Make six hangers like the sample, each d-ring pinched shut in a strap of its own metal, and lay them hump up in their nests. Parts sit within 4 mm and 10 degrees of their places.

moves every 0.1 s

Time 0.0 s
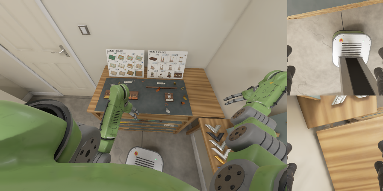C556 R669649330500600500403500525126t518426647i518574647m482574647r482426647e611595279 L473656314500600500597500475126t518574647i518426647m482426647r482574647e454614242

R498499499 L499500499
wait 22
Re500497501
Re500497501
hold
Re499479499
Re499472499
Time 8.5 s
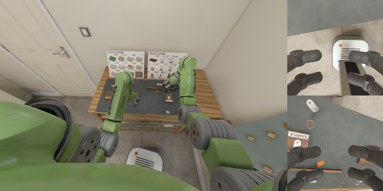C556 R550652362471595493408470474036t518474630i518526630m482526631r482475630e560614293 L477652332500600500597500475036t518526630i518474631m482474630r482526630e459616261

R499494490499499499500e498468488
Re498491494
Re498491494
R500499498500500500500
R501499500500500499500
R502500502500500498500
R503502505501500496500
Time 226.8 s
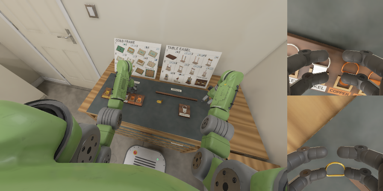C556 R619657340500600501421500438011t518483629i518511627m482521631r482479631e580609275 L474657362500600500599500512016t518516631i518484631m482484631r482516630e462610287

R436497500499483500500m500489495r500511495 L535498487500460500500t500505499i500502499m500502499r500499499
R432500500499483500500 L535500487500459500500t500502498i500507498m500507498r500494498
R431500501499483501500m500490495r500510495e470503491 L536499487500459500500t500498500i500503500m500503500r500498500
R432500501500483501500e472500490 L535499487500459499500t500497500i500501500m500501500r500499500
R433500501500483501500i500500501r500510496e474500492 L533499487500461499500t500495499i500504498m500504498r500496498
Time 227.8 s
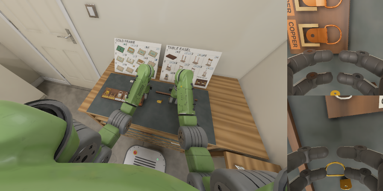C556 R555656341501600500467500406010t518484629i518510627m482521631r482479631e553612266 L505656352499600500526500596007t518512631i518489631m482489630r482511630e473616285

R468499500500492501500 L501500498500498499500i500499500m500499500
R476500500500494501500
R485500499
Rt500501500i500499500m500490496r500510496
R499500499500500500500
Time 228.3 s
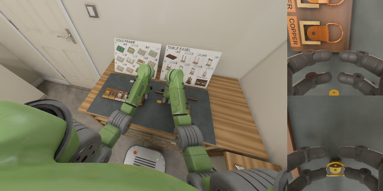C556 R544656342500600500476500403011t518484629i518511627m482521631r482479631e550612267 L505657352500600500525500597008t518512631i518488631m482488631r482512631e473617285

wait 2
Rm500491496r500509496
Rt500499500i500501500
hold
R501500499r500508496
hold
Rr500509496
hold
R500500499t500501500i500499500
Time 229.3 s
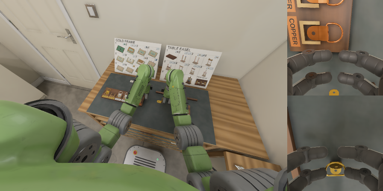C556 R544657342500600500476500403011t518483629i518511627m482521631r482479631e550612267 L505657352500600500525500597008t518512631i518488631m482488631r482512631e473617285

R499506498m500490496r500510496
R498512498m500490495
R498514499
R498513500r500509496
R498512499t500499500i500501500m500491496
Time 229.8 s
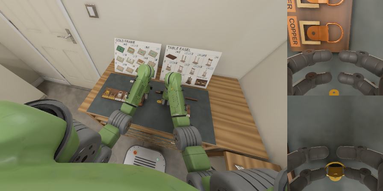C556 R544663342500600500476500403010t518484629i518510627m482520631r482479631e550615267 L505657352500600500525500597008t518512631i518488631m482488631r482512631e473617285

R498511499
R498508499r500508496
R499506500i500501500m500492496
R500504499t500497500i500504501m500495497r500505497
R501502499t500493502i500511503m500502499r500499499
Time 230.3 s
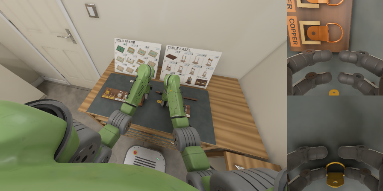C556 R543667342500600500476500403015t518482629i518513628m482521631r482479631e549618266 L505657352500600500525500597008t518512631i518488631m482488631r482512631e473617285

Rt500490502i500515503m500506499r500494499
R500500499m500507500r500493500
hold
Rm500502500r500498500
hold
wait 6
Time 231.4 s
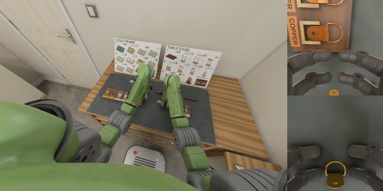C556 R543667342500600500476500403038t518473631i518526631m482527630r482473630e549618266 L505657352500600500525500597008t518512631i518488631m482488631r482512631e473617285

R500499499 L501499499
R500497499 L508501497500500501500
R500494499 L518504495501501502500
R502490499501501504500 L527506492501501503500
R504488498503501510500 L532508491501501503500
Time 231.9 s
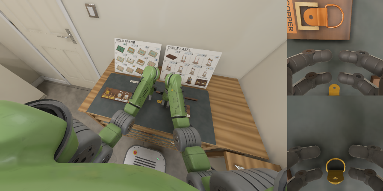C556 R544664342496600501475500403038t518473631i518526631m482527630r482473630e550617266 L513658350497600501526500597008t518512631i518488631m482488631r482512631e476617285

R510491496506502523500 L532507491501501503500
R513496494508502532500 L529507491501501503500
R510498495507502524500 L523505493
R504499498504501510500 L516503495501500501500
R499499500501500502500 L507501497
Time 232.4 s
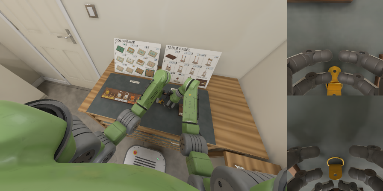C556 R546662341464593511473500404038t518473631i518526631m482527630r482473630e557623260 L524662347493600502527500596008t518512631i518488631m482488631r482512631e482618286

hold
R499499499
hold
L500499499
hold
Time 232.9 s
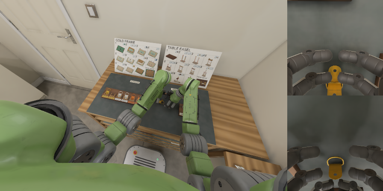C556 R546662341464593510473500404038t518473631i518526631m482527630r482473630e557622260 L525662347493600502527500596008t518512631i518488631m482488631r482512631e483618286

R499500500t500507500i500495500m500495500r500505500 L502501499
L507505498
R498501500i500495500m500495500r500505500 L509508497
R498501499i500495500m500495500r500505500 L509508496
R498502499t500501500i500495500m500495500r500505500 L507506497
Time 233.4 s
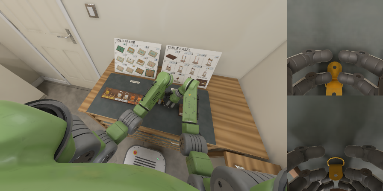C556 R546663341464593510473500404024t518480631i518520631m482520630r482480630e557623260 L529665346493600502527500596008t518512631i518488631m482488631r482512631e485619286

R498502499t500502500i500495500m500495500r500505500 L504506497
R498501500t500503500i500495500m500495500r500505500 L502507497
R497500500t500503500i500495500m500495500r500505500 L500508497
R497501500t500504500i500495500m500495500r500505500 L499507497
Rt500504500i500495500m500495500r500505500 L497509496
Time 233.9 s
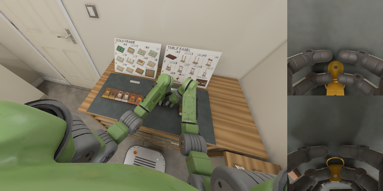C556 R545664341464593510473500404012t518484631i518513631m482513630r482487630e557623260 L530667345494600503526499596008t518512631i518488631m482489629r482511629e485620286

R497500500t500504500i500496500m500495500r500505500 L497510497m500499502
R494500501t500504500m500497500r500503500 L498510497
R491499502t500504500 Lm500497504r500502503
R490499503t500501499i500497499m500498499r500502499 L499509497r500502504
R488498503t500502498i500494497m500494498r500506498 L500509497m500496505r500503504
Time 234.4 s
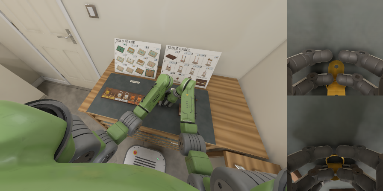C556 R542664342464593510473500404003t518489630i518508630m482509630r482491630e556623261 L530668346495600503526499596008t518512631i518488631m482490628r482510628e485621286

R486497504t500504497i500492495m500492496r500508496 Lr500504505
R486497504 L501509496m500495506r500505506
R487497504t500500502i500504503m500502502r500497502 L502509496m500494507
R489497503i500505503 Lr500506506
R490498502m500504503r500495503 Lm500493507r500506506
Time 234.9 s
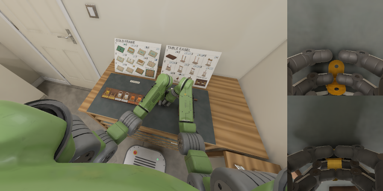C556 R540664343464593511473501404001t518491631i518508630m482507629r482494629e556623262 L530668346496600503526499596008t518512631i518488631m482491629r482510629e485621287

R495498500m500504503r500495503 L501508496m500492507r500507507
R502497498m500505504r500494504 L499504497
R507494497 L496500499m500491507r500508507
R509491497m500504503 L494497501m500491506
R505488498499500496500t500498500i500503501m500502500r500498500 L491493502r500507504
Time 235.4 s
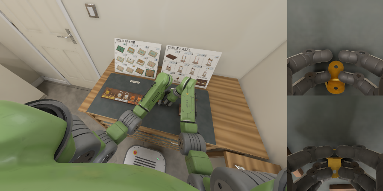C556 R542661342464593510473500404003t518490631i518509630m482512633r482488632e556623261 L528666346494600502526500596008t518512631i518488631m482485634r482514634e484620286

R499486499497500490500i500503500m500501498r500499498 L487488503500500501500
R493486501496500486500m500500498r500500498 L480484505499500499500m500501498r500501499
R488489502496500486500 L471482507499500498500m500505496r500496496
R489493502497500489500 L464484508499500498500m500506496r500495496
R494497501 L462488509499500497500m500504497r500496497
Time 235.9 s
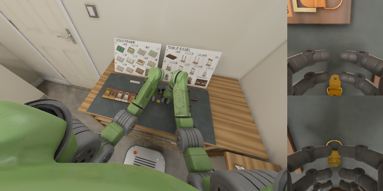C556 R539656343483598505473500404007t518489631i518512630m482512631r482488630e552617265 L516658349497600501527500596008t518512631i518488631m482487632r482513632e479617286

L465492509
L471495507500500498500
L481496504
L491498502
hold
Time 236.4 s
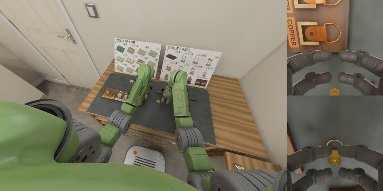C556 R539656343483598505473500404007t518489631i518512630m482512631r482488630e552616266 L505657352500600500527500596008t518512631i518488631m482488631r482512631e473617285

hold
hold
R499500500 L493499502500501500500
R498502500500501500500 L485498505
R498507500 L482498506499501500500
R498513499500501500500 L485498505500501500500
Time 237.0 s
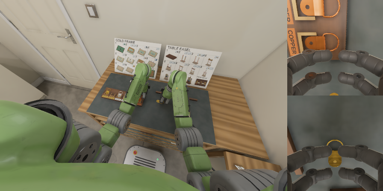C556 R539658343483598505472500404007t518489631i518512630m482512631r482488630e551617266 L500656354500600500528500596008t518512631i518488631m482488631r482512631e471616286

R499514497 L491499503
R499512496
R497512496499500498500r500501501
R495512497498500496500
R493512499497500494500r500502503 L500500501
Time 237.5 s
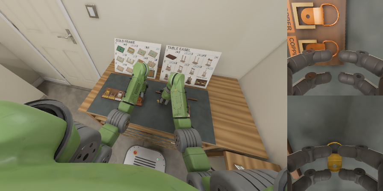C556 R538660344485599506472501404007t518488631i518512630m482512628r482486628e551619266 L498656356500600500528500596008t518512631i518488631m482488631r482512631e471616287

R491512500496500493500m500500503r500502504
R491512500496500492500m500500504r500503505
R492512499496500491500
R494514499497500492500m500499504r500502505
R497515498497500493500
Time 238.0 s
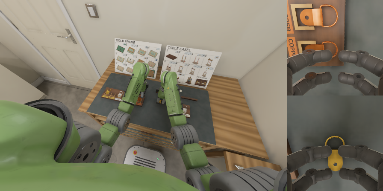C556 R535662345496600502471501404007t518488631i518512630m482513630r482488630e547617269 L498656356500600500528500596008t518512631i518488631m482488631r482512631e471616287

R499515497497500494500r500502504
R500515497497500494500
R501514497498500495500m500498502
R501512496498500496500r500501502
R501510496498500497500
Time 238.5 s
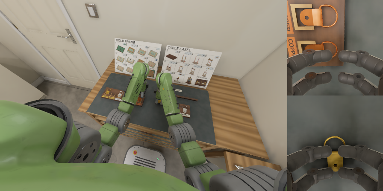C556 R534666345504600500471501404007t518488631i518512630m482511632r482490632e545617270 L498656355500600500528500596008t518512631i518488631m482488631r482512631e471616287

R501509497498500497500m500500501
R501509497498500497500m500501501r500498501
R501510497498500496500r500497502
R501511497m500504502r500496502
R501513496r500495503
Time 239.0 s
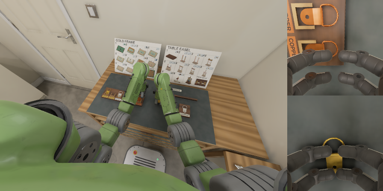C556 R534667345508600498471501404007t518488631i518512630m482508629r482492629e544616271 L498656356500600500528500596008t518512631i518488631m482488631r482512631e471616287

R501514495m500505504r500494504
R501515495m500506505r500494505
Ri500501501m500507506r500493506
R502513496t500499500i500501502m500508507r500493507 L500500500
R502508497498500500500m500509507r500492507
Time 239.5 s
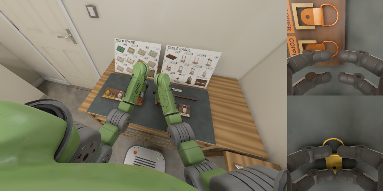C556 R534667345507600499471501404006t518489631i518511629m482508628r482491628e544617272 L498656356500600500528500596008t518512631i518488631m482488631r482512631e471616288

R502501499499500501500t500497500i500504503m500512508r500489508
R503495499t500491500i500511502m500520507r500481507
R506489498500500501500t500487500i500515500m500527504r500473504
R513485495500500503500t500489501m500524501r500476501
R520482493501499504500i500506499m500505497r500495497
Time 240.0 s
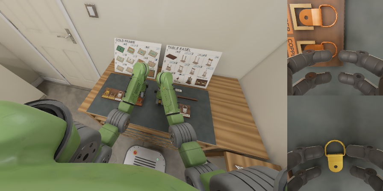C556 R536663344504600499471500404032t518476631i518524631m482533634r482467634e546615269 L498656355500600500528500596008t518512631i518488631m482488631r482512631e471616286

R521486492501500503500m500494497r500506497
R517491494501500502500t500500499m500491497r500509497
R509496497t500500499
R503499499
hold
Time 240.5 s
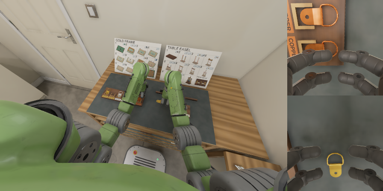C556 R543659342500600500472500404036t518474631i518526631m482527631r482473631e549615267 L498656355500600500528500596008t518512631i518488631m482488631r482512631e471616287

Rm500499500
R500500499
R500505499
R500511499500499500500
R500516499
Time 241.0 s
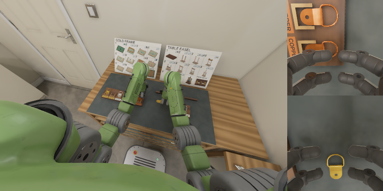C556 R543662342500600500472500404036t518474631i518526631m482526631r482474631e549616267 L498656355500600500528500596008t518512631i518488631m482488631r482512631e471616287

R499516499
R500513499
R500508499t500503500i500497500m500497500r500503500
R500504499t500505500i500495500m500495500r500505500
R500502498i500495500m500495500r500505500
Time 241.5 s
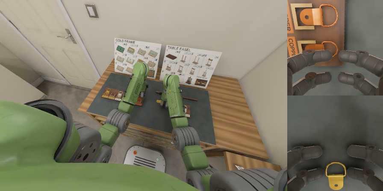C556 R543667342500600500473500404031t518476631i518524631m482524631r482476631e549619267 L498656355500600500528500596008t518512631i518488631m482488631r482512631e471616286

Rt500503500i500495500m500495500r500505500
Rt500502500i500495500m500495500r500505500
R500500499t500502500m500499500r500501500
Rt500503500i500497500
R500500499t500504500m500500499r500500499
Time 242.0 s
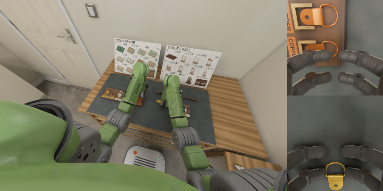C556 R543667342500600500473500404021t518480631i518517631m482521631r482478631e549619267 L498656355500600500528500596008t518512631i518488631m482488631r482512631e471616287

R500499499t500500499i500497499m500496499r500504499
R500498499t500501498i500495497m500493497r500507497
R500497499i500496498r500506498
Ri500497498m500493497r500507497
Rt500501499i500498499m500492497r500508497
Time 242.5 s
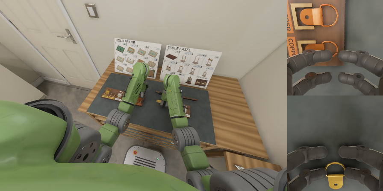C556 R543667342500600500473500404014t518483629i518513628m482520631r482479631e549618266 L498656355500600500528500596008t518512631i518488631m482488631r482512631e471616286

Rt500501499i500497498m500491496r500509496
Rt500502499i500497499m500490496r500510496
R500498499i500497499
R500494499
R500488499m500490495
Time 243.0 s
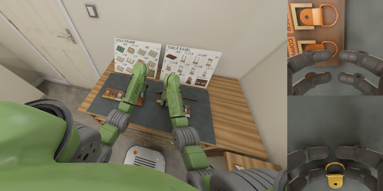C556 R543665342500600500473500404008t518485628i518509627m482520631r482479631e549618266 L498656355500600500528500596008t518512631i518488631m482488631r482512631e471616286

R500482499
R500479499
R500479499i500501501m500490496
R500481500m500491496r500509496
R500489499t500499500
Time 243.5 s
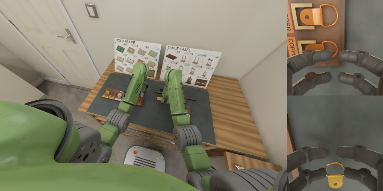C556 R543656342500600500473500404008t518485628i518509627m482520631r482479631e549613268 L498656355500600500528500596008t518512631i518488631m482488631r482512631e471616286

R500495499i500501500m500492496
Rt500499500i500501500r500508496
hold
Rm500491496r500509496
Rt500501501i500499500m500490496r500510496 B500501500
Rt500501500i500499499 B500506500
Rm500490495 B500515500
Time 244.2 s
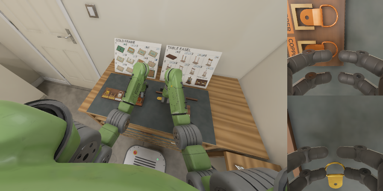C556 R542656342500600500473500404009t518484628i518509627m482520631r482479631e548613268 L498656355500600500528500596008t518512631i518488631m482488631r482512631e470616287

B500526500
Rm500491496 B500537500
Ri500501501r500509496 B500547500
Rt500499501 B500555500
B500560500
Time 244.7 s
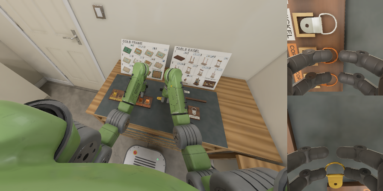C556 R542656342500600500473500404009t518485628i518510627m482520631r482479631e548613268 L497656355500600500528500596008t518512631i518488631m482488631r482512631e470616287

B500563500
Rm500492496 B500564500
Rr500508496 B500563500
B500560500
Ri500501500 B500555501
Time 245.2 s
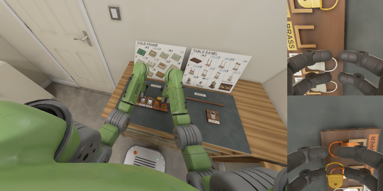C556 R543656342500600500473500404010t518484629i518510627m482520631r482479631e550613268 L498656355500600500528500596008t518512631i518488631m482488631r482512631e471616286

B500548501
B500540500
B500529500
Ri500499500r500509496 B500518500
Rm500491496 B500507500
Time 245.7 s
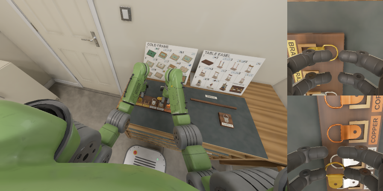C556 R544655342501600500473500404011t518484629i518511627m482520631r482479631e551613267 L499656355500600500528500596008t518512631i518488631m482488631r482512631e473616286

hold
hold
hold
hold
hold
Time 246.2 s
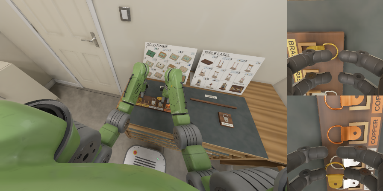C556 R542656342500600500473500404010t518484629i518510627m482520631r482479631e548613268 L498656355500600500528500596008t518512631i518488631m482488631r482512631e470616287

hold
R493499503500489500500m500492496 L494498494500499500500
R486500508500477500500e497498505 L487498488500497500500e492497488
R478500513500466500500e496499507 L479497482500495500500e488497481
R473499517500460500500 L473497479500495500500
